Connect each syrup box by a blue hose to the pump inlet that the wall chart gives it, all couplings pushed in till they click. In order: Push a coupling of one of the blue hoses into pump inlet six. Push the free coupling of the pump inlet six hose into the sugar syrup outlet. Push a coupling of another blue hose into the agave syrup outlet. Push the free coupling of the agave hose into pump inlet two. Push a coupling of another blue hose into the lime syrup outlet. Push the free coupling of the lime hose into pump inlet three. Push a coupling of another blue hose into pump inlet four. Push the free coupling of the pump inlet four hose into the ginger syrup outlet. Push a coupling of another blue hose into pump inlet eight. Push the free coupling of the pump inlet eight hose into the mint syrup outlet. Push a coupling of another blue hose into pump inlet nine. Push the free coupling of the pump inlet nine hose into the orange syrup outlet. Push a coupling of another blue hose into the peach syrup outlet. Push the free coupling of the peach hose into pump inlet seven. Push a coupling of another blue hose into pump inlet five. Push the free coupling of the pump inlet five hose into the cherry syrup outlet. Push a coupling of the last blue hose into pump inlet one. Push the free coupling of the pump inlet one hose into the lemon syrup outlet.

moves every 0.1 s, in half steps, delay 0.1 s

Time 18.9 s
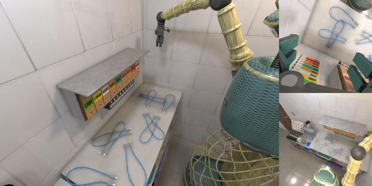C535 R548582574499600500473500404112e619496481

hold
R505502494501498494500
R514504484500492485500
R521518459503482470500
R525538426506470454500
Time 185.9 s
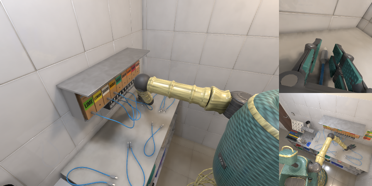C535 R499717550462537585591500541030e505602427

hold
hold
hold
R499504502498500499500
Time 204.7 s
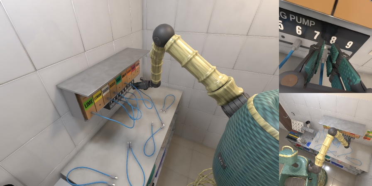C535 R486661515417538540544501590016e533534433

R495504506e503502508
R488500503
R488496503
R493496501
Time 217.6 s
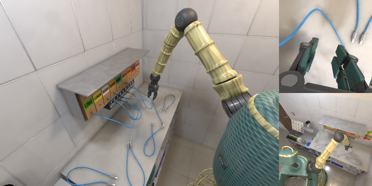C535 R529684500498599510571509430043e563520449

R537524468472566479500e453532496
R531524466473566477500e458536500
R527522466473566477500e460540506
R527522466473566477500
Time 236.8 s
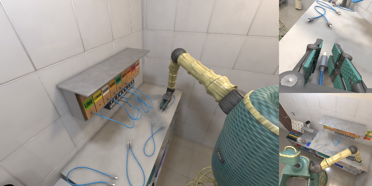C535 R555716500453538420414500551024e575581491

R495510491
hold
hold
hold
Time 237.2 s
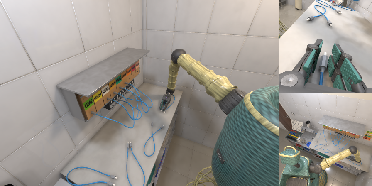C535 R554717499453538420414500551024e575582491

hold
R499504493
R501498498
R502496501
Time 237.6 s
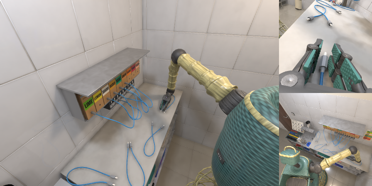C535 R555717499452538420414500551024e576582492

hold
hold
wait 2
R500498496500500500503
R500492496
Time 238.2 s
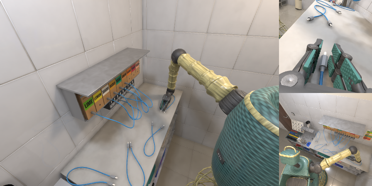C535 R555717499452538420414500551027e576582492

R498488495
R498488495
R501494498
R503498503
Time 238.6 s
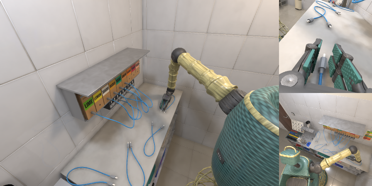C535 R555715499452538421414500551027e575580491

R504502506
R504502506
R503504508
R501504507
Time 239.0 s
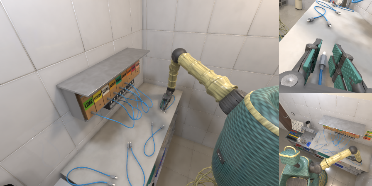C535 R556715502453538420414500551027e576581492

R501506503
R501508498
R499510497
R499512497
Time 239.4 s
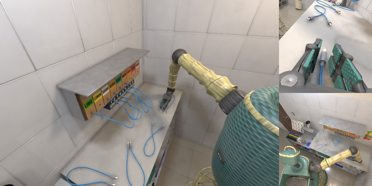C535 R556717503452538420414500551027e577583492

R500512496
R500508496
R498504495
R500498496
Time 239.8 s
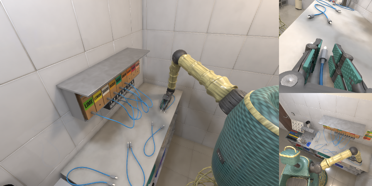C535 R556718503452537420414500551027e578584493

hold
hold
hold
hold
hold
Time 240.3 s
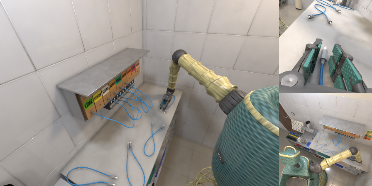C535 R556718503452538420414500551028e578584493

R498500495500500500473
hold
hold
hold
hold
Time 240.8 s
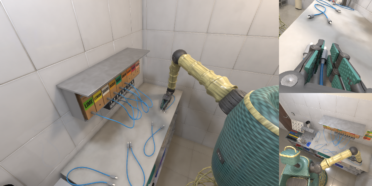C535 R556718503452538421414500551017e578584493

hold
hold
hold
hold
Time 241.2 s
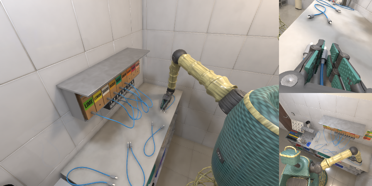C535 R556718503452538421414500551016e577583492

hold
R498500490
hold
R497500492
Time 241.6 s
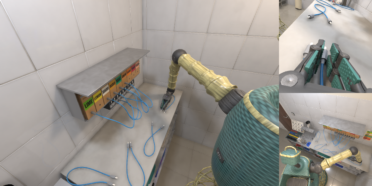C535 R556718502452538421414500552016e577583492

hold
hold
hold
R497498497500502500500
R493486501501508503500
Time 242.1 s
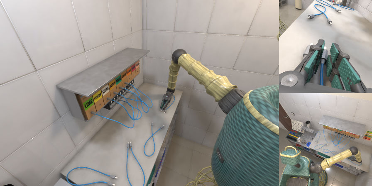C535 R556718502452538421415500552016e577583492

R482472510503518503500
R463460527502536505500
R445454543499554506500
R437452550496564505500
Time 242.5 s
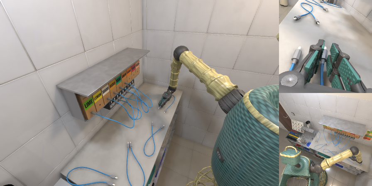C535 R548710509432537436431497572016e582574492

R434450549493566501500e533490509
R431446539492564498500e518478499
R432442528495560497500e510470493
R435434516499554497500
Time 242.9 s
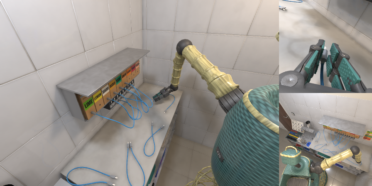C535 R534698519411535472471502596016e583560488

R439428507502550496500
R441426499503546497500
R440426492507544499500e493456472
R438426491507540499500e487460470
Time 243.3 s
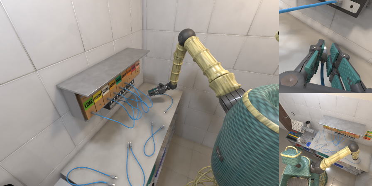C535 R522683521407537506506499600016e580541477

R437428493504536500500e485466471
R432434500502534501500
R428444509500534500500
R424460522497530501500
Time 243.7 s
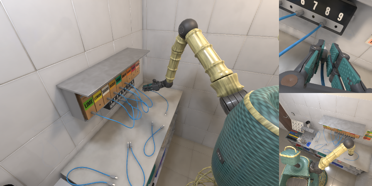C535 R508667520412537531532497595016e575529466

R428476533495524502500
R448494538496516500500
R470508537497508501500
R490516531
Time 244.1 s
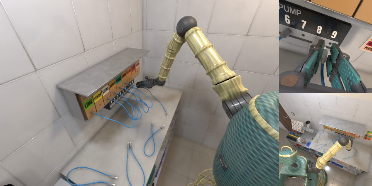C535 R495663524417538541544499590016e570530464

hold
R500496496500500500500
hold
R498488481
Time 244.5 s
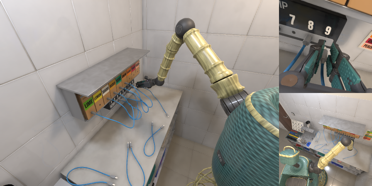C535 R495665528417538541544501590016e570529464

hold
hold
hold
hold
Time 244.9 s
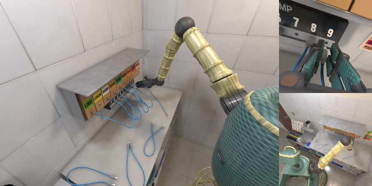C535 R495663526417537541544500590016e569528462

hold
hold
hold
hold
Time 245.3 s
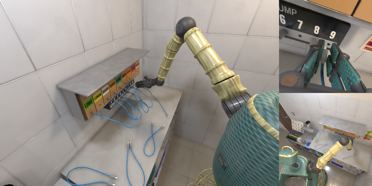C535 R495662524417537541544500590016e570530464

hold
hold
hold
hold
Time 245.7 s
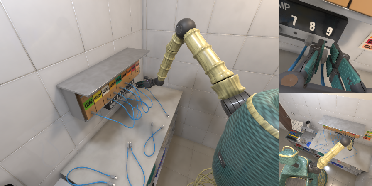C535 R495665527417538540544501590016e570530465

R494488489
R492488490
hold
hold
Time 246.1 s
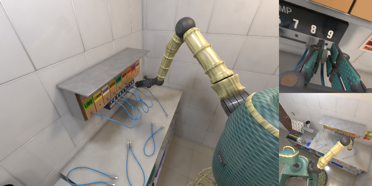C535 R494663526417538541544500590016e570529463

R500500500
hold
hold
hold
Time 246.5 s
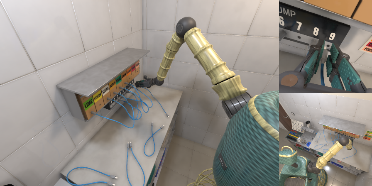C535 R494662526417537541544500590016e570530464

hold
R500498500
R503498499
R502500501
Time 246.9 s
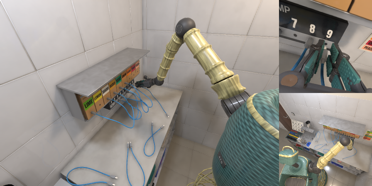C535 R494664528417538541544500590016e570530465

R502500501
hold
hold
hold
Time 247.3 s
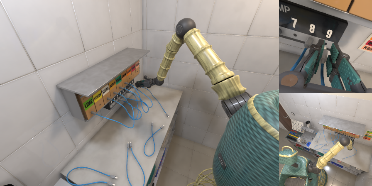C535 R494663527417537541544500590016e571531465

hold
R492500503
R483498503
R483498503
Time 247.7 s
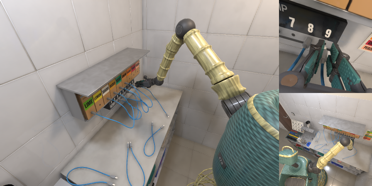C535 R493664529417537541544500590016e570532466

R488498503
R488496503
R487498505
R486498507
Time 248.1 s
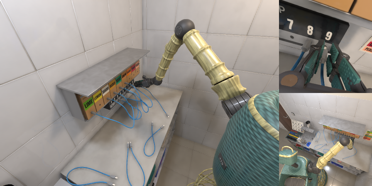C535 R491664529417539540544500590016e569533466

hold
hold
R485498509505502504500
R482498510
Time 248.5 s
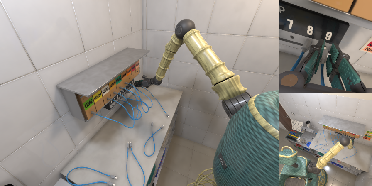C535 R491664529417538540544500590016e569533466

R480498511505502504500
hold
hold
R496500505
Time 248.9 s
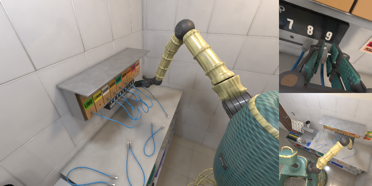C535 R491664529417538541544500590016e569533466

R507502499
R508500497
R504494495
R500490496
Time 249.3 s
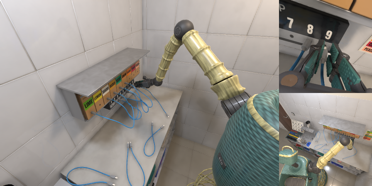C535 R491664529417536542545499590016e569533466

R495494497
R489498504
R486500507
hold
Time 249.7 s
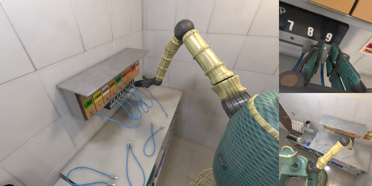C535 R490664529416536541544499590016e569533466

hold
hold
R487500509501502498500
R475500515499504497500
R470498517
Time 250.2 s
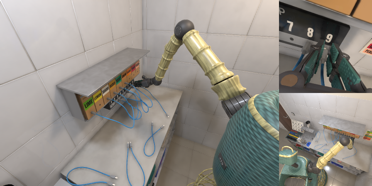C535 R489664530417538541544500590016e568533466

R467498520
R471502520
R475502517
R472502518
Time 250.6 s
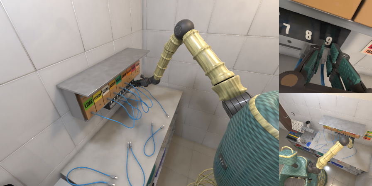C535 R487663531418540541545500589016e568533465

R473502516
R483502512
R493502506
R498502504
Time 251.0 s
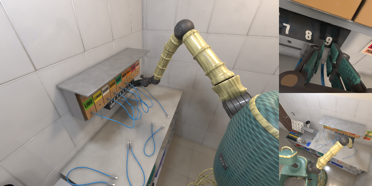C535 R487663531418540541545500589016e567533465

R504502502
hold
R502500501
R504500502500500500500
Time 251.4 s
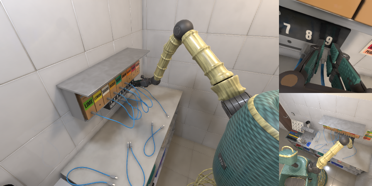C535 R487664530418538542545500589016e567533465

hold
R501498498 B500500500
hold
hold
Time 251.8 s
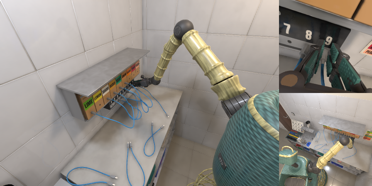C535 R487664530418538542545500589016e567533465

hold
R501498498500500500526
hold
hold
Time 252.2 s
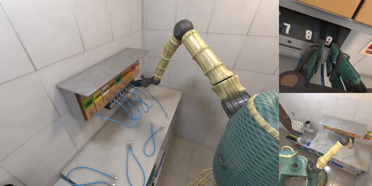C535 R487664531418538542545500589021e567533465

hold
hold
R511496496
R524492491
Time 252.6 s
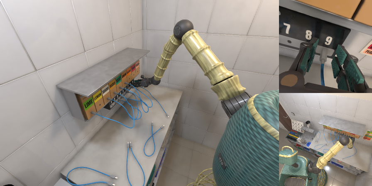C535 R488664530418538542545500589043e568533465

R541484482
R554478474
R554486470502490501500
R546500471502476501500
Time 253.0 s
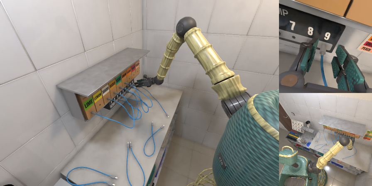C535 R497660526417538541544499590043e574528464

R541518473500468500500
R539530476501464498500
R539536474505458498500
R540540470508456497500e511538534
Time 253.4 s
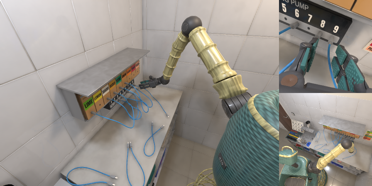C535 R506665521410538521522498598043e582532471

R545546468509452495500e497542530
R548552467507450494500e491548529
R551556466508446493500
R554558468508444493500
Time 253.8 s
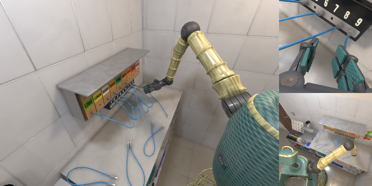C535 R516675514409541491486492599043e581541477

R555558470506442492500
R558558469502440490500e466558517
R558552469501438489500e459560512
R558546469498434490500e461564513
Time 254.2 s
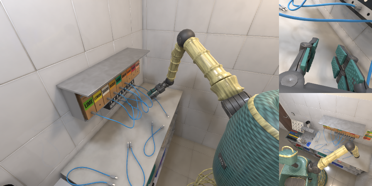C535 R528688508424547455445490583043e575553481

R559538468494432493500e465570515
R561534468490432493500e465574515
R563532469487430494500e466578513
R563528469486426496500e463582509
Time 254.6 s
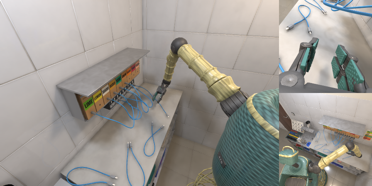C535 R541696502457547423412497547043e567566483

R564528470487426499500e457582502
R562526471489426499500
R553524471492434498500
R543524474496444500500
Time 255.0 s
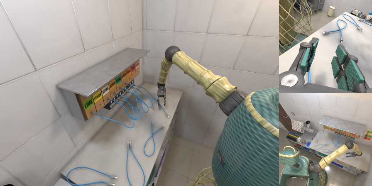C535 R555703497504539408400500495043e557577481

R530520474497458501500
R517514477500472500500
R508508484501486498500
hold
